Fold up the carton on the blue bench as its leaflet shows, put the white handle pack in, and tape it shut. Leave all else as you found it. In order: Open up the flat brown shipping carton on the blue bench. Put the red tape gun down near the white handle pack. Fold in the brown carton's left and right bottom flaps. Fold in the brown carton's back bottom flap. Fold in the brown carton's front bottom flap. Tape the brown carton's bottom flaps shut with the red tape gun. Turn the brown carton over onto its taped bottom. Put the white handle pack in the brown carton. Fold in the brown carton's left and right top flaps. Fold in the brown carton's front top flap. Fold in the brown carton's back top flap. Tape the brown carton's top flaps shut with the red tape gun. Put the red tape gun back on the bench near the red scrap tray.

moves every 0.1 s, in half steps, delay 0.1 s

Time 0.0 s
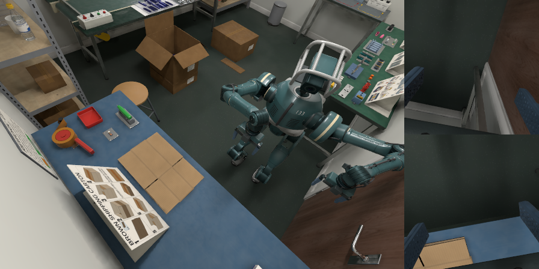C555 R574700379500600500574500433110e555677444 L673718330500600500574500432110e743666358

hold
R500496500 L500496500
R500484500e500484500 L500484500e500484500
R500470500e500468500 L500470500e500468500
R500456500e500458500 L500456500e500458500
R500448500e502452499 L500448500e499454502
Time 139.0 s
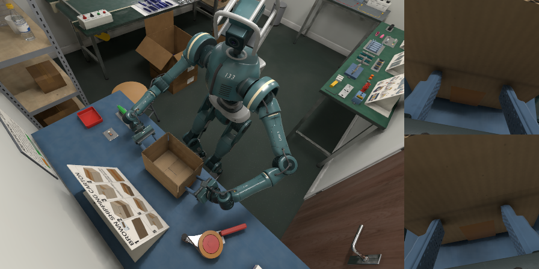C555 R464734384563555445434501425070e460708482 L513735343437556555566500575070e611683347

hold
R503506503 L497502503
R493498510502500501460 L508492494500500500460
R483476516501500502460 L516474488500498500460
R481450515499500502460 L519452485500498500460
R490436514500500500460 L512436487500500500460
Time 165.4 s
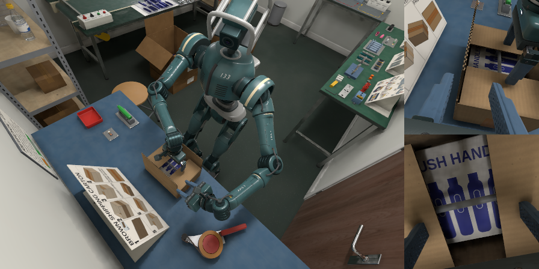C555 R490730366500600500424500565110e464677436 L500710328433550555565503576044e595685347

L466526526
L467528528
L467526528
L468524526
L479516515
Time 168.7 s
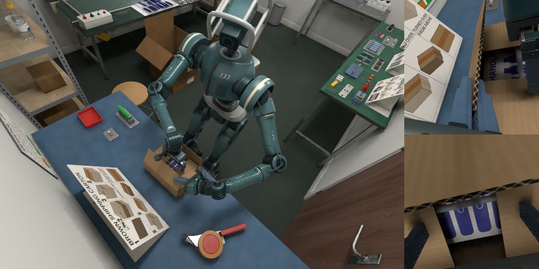C555 R490730366500600500424500565110e464677436 L493719341416542535554554564003e605693354

L509512511471500523500
L510512509473500523500
L508514509473500523500
L508514509473500523500
L506514508472500525500
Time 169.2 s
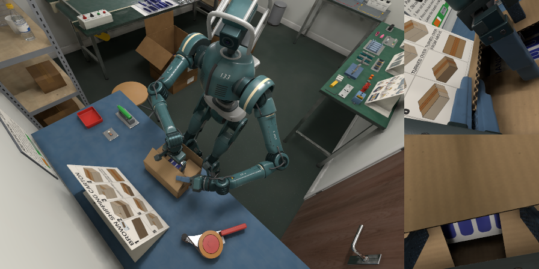C555 R490730366500600500424500565110e464677436 L495722343408531526539579547003e612699361

R500502500 L506514508473500523500
R500482500 L505510505484500514500
R500458500500500500500
R500446500496492505500
R499442498491482508500
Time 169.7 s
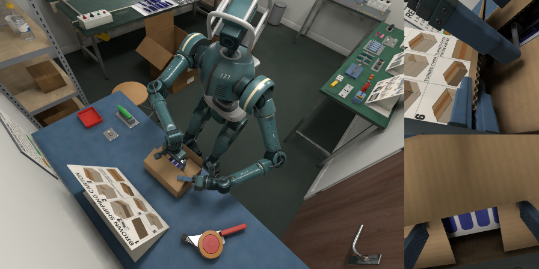C555 R490725366500600500423500564110e463675436 L496724344405522522529590534003e614706367

R499442498488474511500e487478501
R501442496488470513500
R511446499487468515500
R517448499487468517500
R527454501487468515500
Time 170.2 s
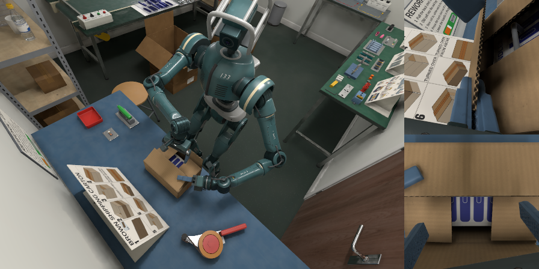C555 R491710365489599487410496543110e460668437 L496724344405522522529590534003e614705367

R535458502487468515500
R543468504487466515500
R549476503487466515500
R553486505485468515500
R550500506485468515500
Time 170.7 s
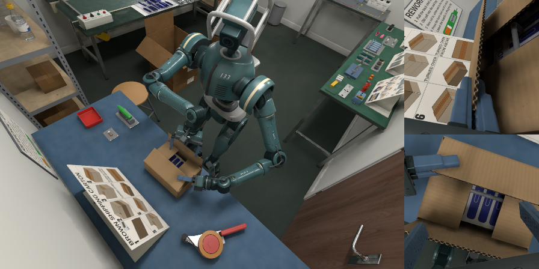C555 R502700366481594470402485515110e460662435 L496724344405522522529590534003e614705367

R537522502487468515500
R521540500487470515500
R509552498491478510500
R502552499
R493532494
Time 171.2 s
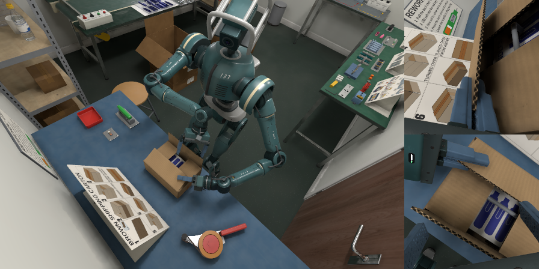C555 R509709367480588456404474492110e460664436 L496724344405522522529590534003e614705367

R487508486500500500500
R483498481496498499500
R479496478492498500500
R476502474485498500500
R476508474482498499500
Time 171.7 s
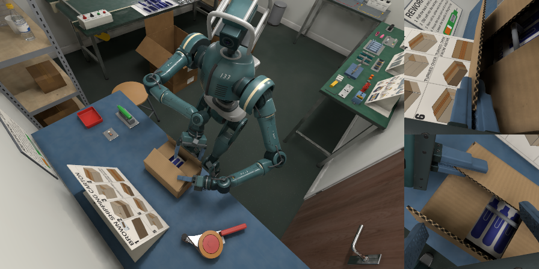C555 R506711363481586453404474491110e459666437 L496724344405522522529590534003e614706367

R476514474480496498500
R474516474477496500500
R476520476477498500500
R479524479479498500500
R480526484479498500500
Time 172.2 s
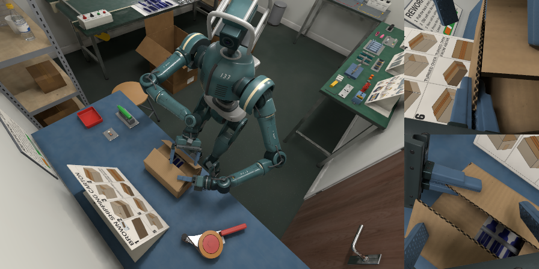C555 R501715357487576436403476491110e454671442 L496724344405522522529590534003e614706367

R483530487479498502500
R486532490480498503500
R490532493483498501500
R493532496489498501500
R496530499495500503500
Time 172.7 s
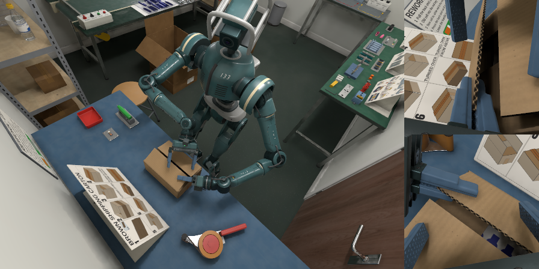C555 R499721354491563423403476492110e450678448 L496724344405522521529590534003e614706367

R498522501499500504500
R498514501
hold
hold
L500500500
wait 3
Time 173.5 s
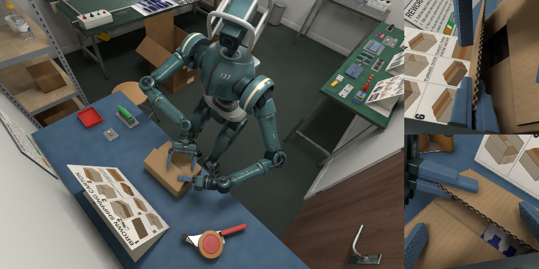C555 R499723354491561422403475492110e450681450 L496724344405522522529589534003e614705367

L500500500500500500500
hold
hold
hold
L500500500500500500514
L500500500500500500509
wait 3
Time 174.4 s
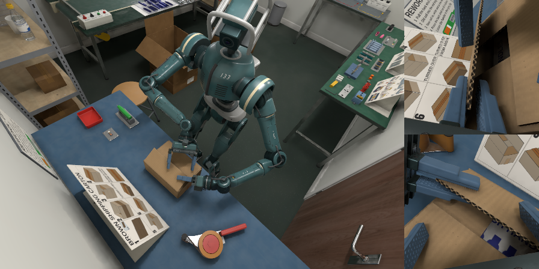C555 R499723354491561422403475492110e450681450 L496724344405523522529589534012e614705367

L520498497498500501500
L548492491
L569488484
L576484482500502500540
R498512499502500499500 L561486482500502500540
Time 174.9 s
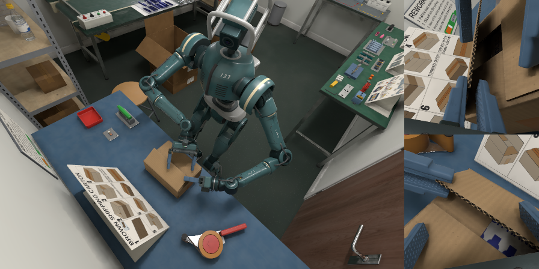C555 R499723354491561422403475492110e450681450 L506722342405522521529590533013e621703369

R496518499505502491500 L538490484499500502540
R497524497504502485500 L521494485509502496534
R497528495505502483500 L517496484522508490500
R497530495505502483500 L519496485533512480500
R497532495505502483500 L520498487541512472500
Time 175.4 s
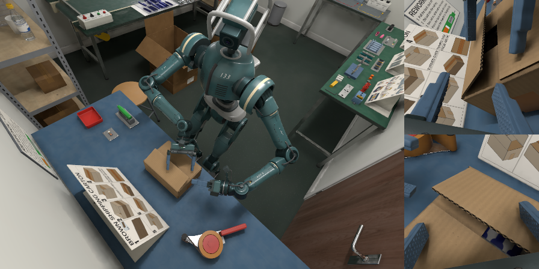C555 R498725353498563422401486492110e450683451 L515720339407525528535584541057e626698368

R497534495505502483500 L522498490547512467500
R497536495505502483500 L524500490550510464500
R497534497506502487500 L524502488548508462500
L524504488546506461500
L522504488544504461500
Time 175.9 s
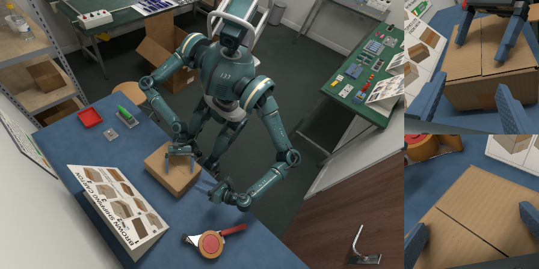C555 R498727352507562422400500491110e449685454 L522719336421536549561545565060e621690359

L522506488543500458500
L522506490542498456500
L524506490540496453500
L522506488538494453500
L523508486536492452500
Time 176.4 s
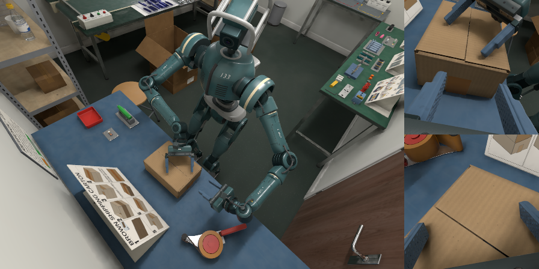C555 R498727352507562422400500491110e449685454 L528720333436543564567491574060e614687353

L523508486536490452500
L522508488535488452500
L522508488533486451500
L523508486531482450500
L523506486529480450500
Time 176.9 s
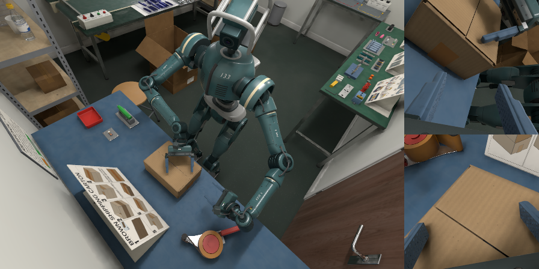C555 R498727352507562422400500491110e449685454 L535722330449547572543441569060e607684350

L521506485526480451500
L521508485526478451500
L521510485526474451500
L521508485524472451500
L519508485522472452500
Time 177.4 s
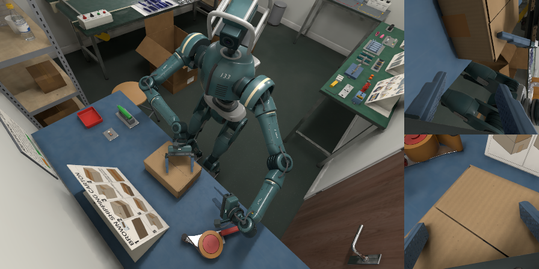C555 R498727352507562422400500491110e449685454 L540723327456551574496416555060e605682348

L519508485522470452500
L519508483521468454500
L521510483519464455500
L519510483519462455500
L519508485518462457500
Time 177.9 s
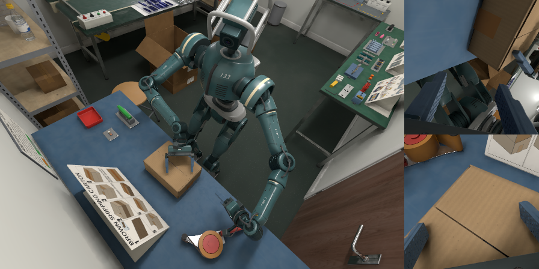C555 R498727352507562422400500491110e449685454 L546725323457556571447421530060e606679347

L518508482518460459500
L518510482518458459500
L518510482517456461500
L518510482516454465500
L518510482514452466500
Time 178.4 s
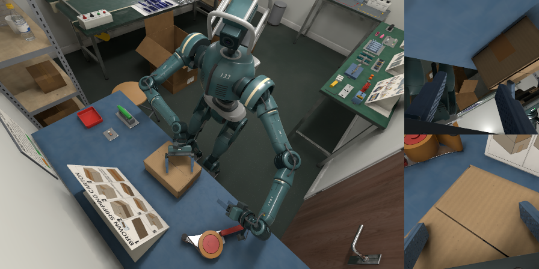C555 R498727352507562422400500491110e449685454 L551727319453562563417445491060e611677348

L518508480515450469500
L518508480515450471500
L518508480514448473500
L516510480513446475500
L517510478512444479500
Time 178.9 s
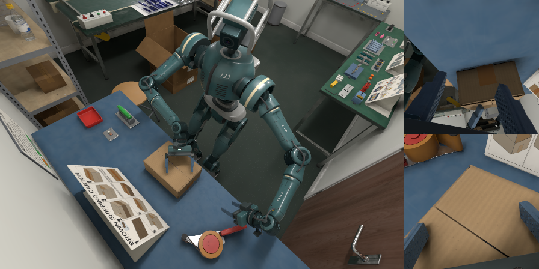C555 R498727352507562422400500491110e449685454 L556729314445569547420473446060e620672351

L519508478511444482500
L519508478513442485500
L517508478512442489500
L517508476511442491500
L519508476510440494500
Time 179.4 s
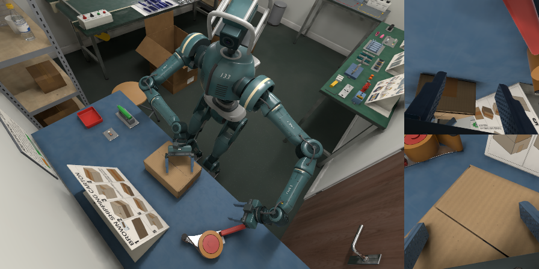C555 R498727352507562422400500491110e449685454 L561731309437574523457490410060e630664355

L519508476509440498500
L519506476508440502500
L519506476507442506500
L520506474506442510500
L519506476504452507500
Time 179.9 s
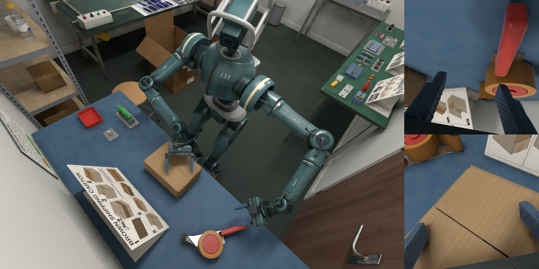C555 R498727352507562422400500491110e449685454 L566733303432573491510498401060e637654361

L521506479503472505500
L519506483501488502500
L519506485
L519508485
L519508485
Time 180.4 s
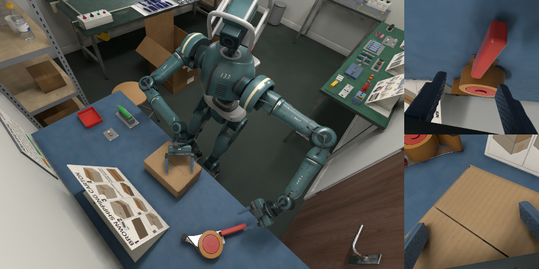C555 R498727352507562422400500491110e449685454 L572734298432571480529500404060e639650362

L513506489
hold
hold
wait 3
L499504496
hold
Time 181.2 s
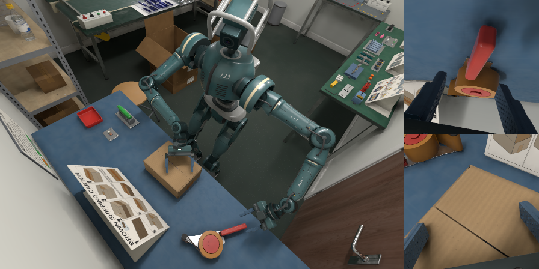C555 R498727352507562422400500491110e449685454 L574734297432571480529500404060e638651362

L499504498
hold
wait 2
Re513528506
R499528504e523554515
Re530564519
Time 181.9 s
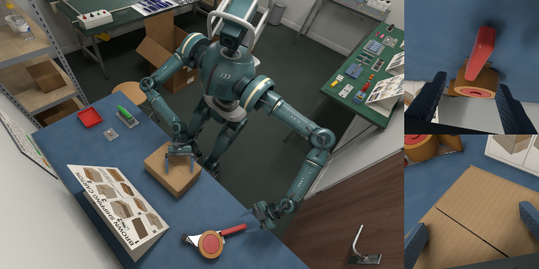C555 R498727352507562422400500491110e449687455 L574735296432571480529500404060e638652362

Re534564518
Re539562517
Re543558516
Re532540511
R497530503
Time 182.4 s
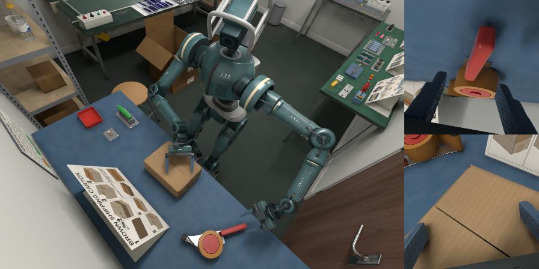C555 R498727352507562421400500492110e458703460 L574735296432571480529500404060e638652362

hold
hold
L486526492
L471550485
L463564483500500500500
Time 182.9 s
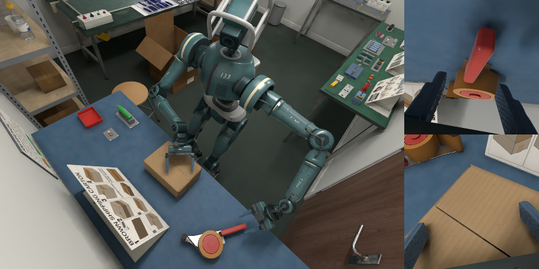C555 R498727352507561421400500491110e459704460 L572738296432571480529500404060e638653361

L466558482
L471546485
L474534489
L474528490
L476526491e480520490
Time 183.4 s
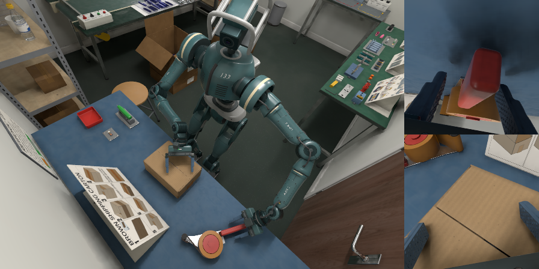C555 R498727352507561421400500491110e459705460 L564750292432571480529500404060e631667357

L485518494e486510492
hold
hold
L501502498500500500460
L499502498500500500460
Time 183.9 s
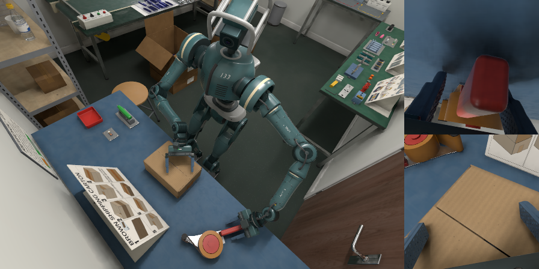C555 R498727352507561421400500491110e459705460 L561753291432571479529500404060e628670355

L499502498500500500460
L498502499500500500460
L500502500500500500460
hold
hold
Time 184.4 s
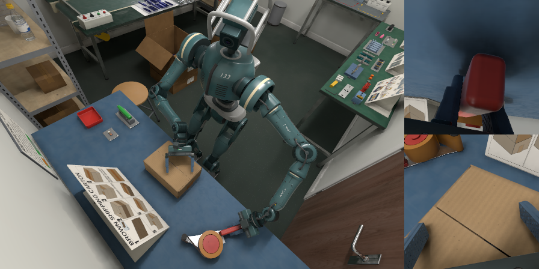C555 R498727352507561421400500491110e459705460 L561753291432570479529500404022e628670355

hold
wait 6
L501490498
L501474498
L499450498
L493428496
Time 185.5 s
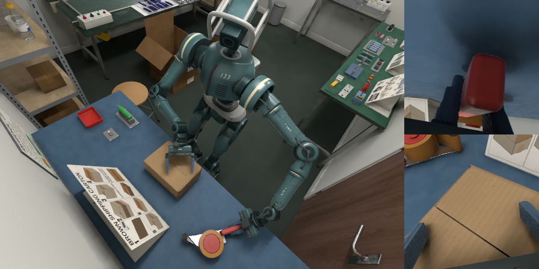C555 R498727352507561421400500491110e459705460 L562750292433572480529500404022e629668355

L490410497
L485400500499502504500
L474398505498514508500
L463402512497530510500
L456404515495540509500
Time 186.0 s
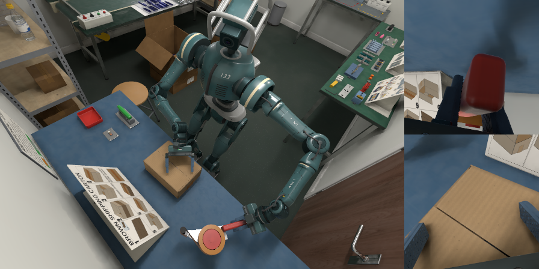C555 R498727352507561421400500491110e459705460 L558726293431571485522500402022e635658358

L454406514493544509500
L452406515491544510500
L452408515491544510500
L452408515490544507500
L452408515488544507500
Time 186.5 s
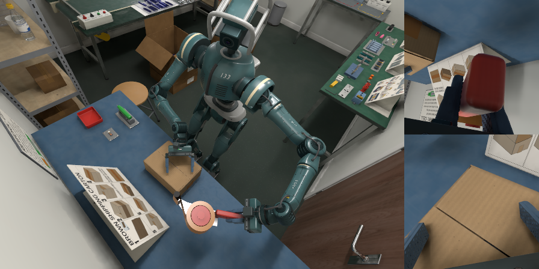C555 R498727352507561421400500491110e459705460 L547701298427567511480494402022e630660355

L452410514485544508500
L454410514486542506500
L454412514484542504500e434484469
L454410514482542505500
L455410512480540505500
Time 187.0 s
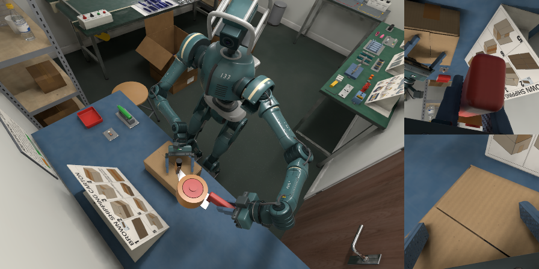C555 R498727352507561421400500491110e459705460 L535677302435569530442480421022e613660346

L455412512480538503500
L455412512479538502500
L456414510477538502500
L456414510475538501500
L451418513473536499500
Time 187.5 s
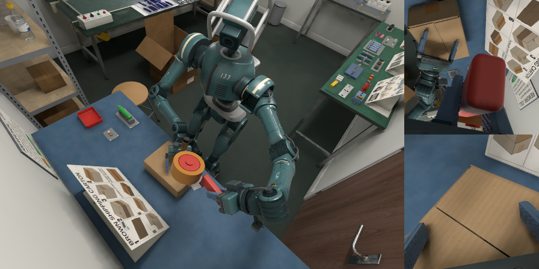C555 R498727352507561421400500491110e459705460 L524653305448577537418467454022e591648340

L445424518473534499500e424420520
L438434522471532498500e434420527
L431450530469532500500e447440526
L422468540469532500500e454464524
L419484544468530497500
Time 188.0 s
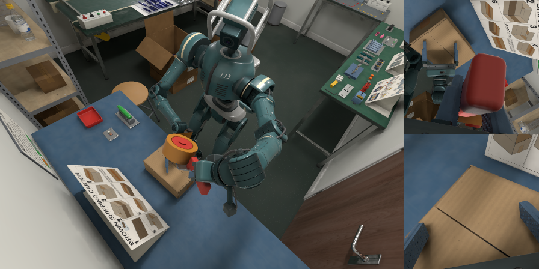C555 R498727352507561421400500491110e459704460 L508636313461588527408462493022e571628345

L416492547468528497500
L418498547465526498500
L418500547465526498500
L417500549463524498500
L417502549463522498500
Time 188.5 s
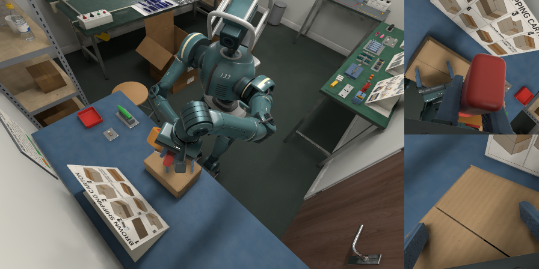C555 R498727352507561421400500491110e459704460 L486635325469595503410469530022e561624350

L419506550463522498500
L421510552461520497500
L428518556459518497500
L434528558459516499500
L440536558460514501500
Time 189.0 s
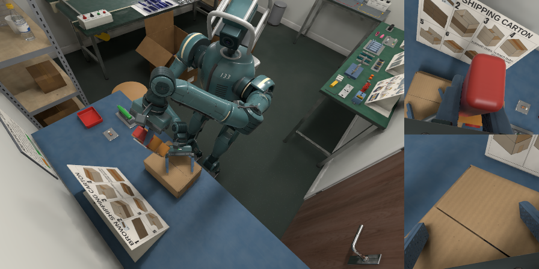C555 R498727352507561421400500491110e459704460 L465638340469591471417489554022e550621356

L443542561460512501500
L447544562458512501500
L449546562460510501500
L452548565471506500500
L452550567485504500500
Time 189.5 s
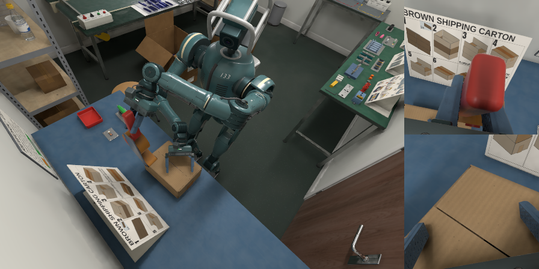C555 R498727352507561421400500491110e459704460 L450650357463572442423511563022e541622361

L451550569
L456550568498500499500
L472542569
L489534568
L499530568
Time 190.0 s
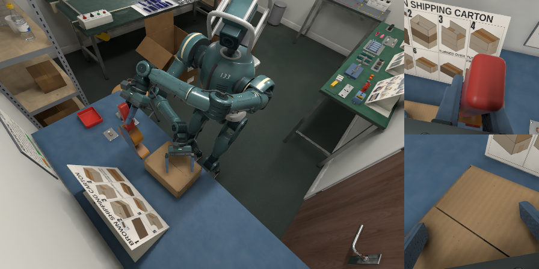C555 R498727352507561421400500491110e459704460 L440662376463570438423514562022e527627372

L500532566
L500540558
L504550551
L508562538
L508568523
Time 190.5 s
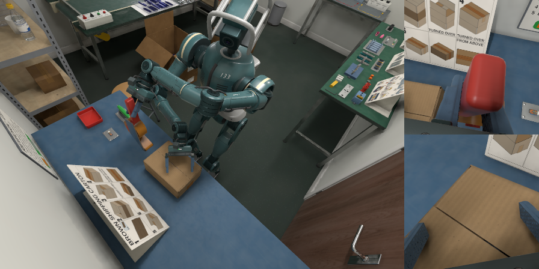C555 R498727352507561421400500491110e459704460 L441673392463569439423514563022e521630379

L511574512502500499500
L510568507
L508542502
L502514501
hold
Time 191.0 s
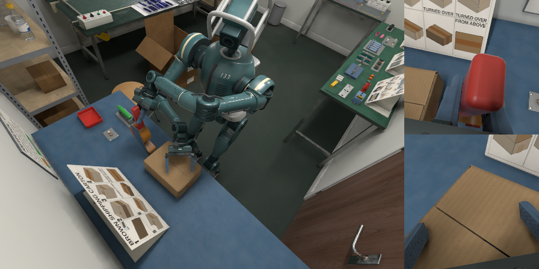C555 R498727352507561421400500491110e459704460 L443689395463570439423514563022e519638379

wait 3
L499498498
hold
hold
L501498498
hold
L501500496
L509502490498500499500
L519506483495500496500
L525506478494500492500
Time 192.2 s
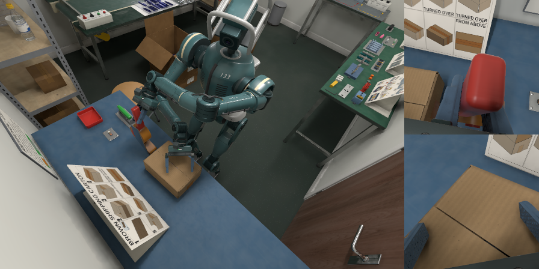C555 R498727352507561421400500491110e459704460 L444689395463570439423514563022e519638378

L522506479496500493500
L517504484495500495500
L512502489494498492500
hold
hold
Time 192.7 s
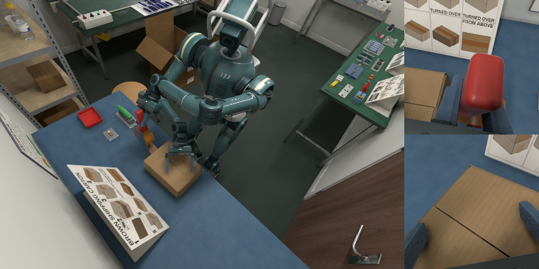C555 R498727352507561421400500491110e459704461 L448690392463570438424516563023e522637374

L507488491
L507474491
L505466491
L505466491
L505468491
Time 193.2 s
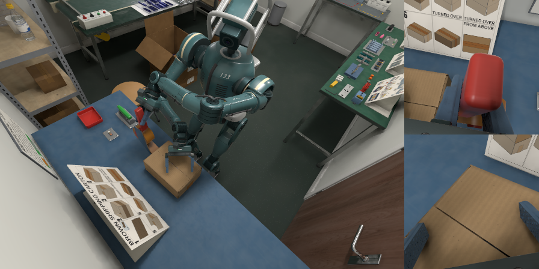C555 R498727352507561421400500491110e459704460 L448685392464570438424516563023e522635375

L504468493
L507470491495498496500
L509474490498498499500
L510478488500500500500
L510480488500500500500
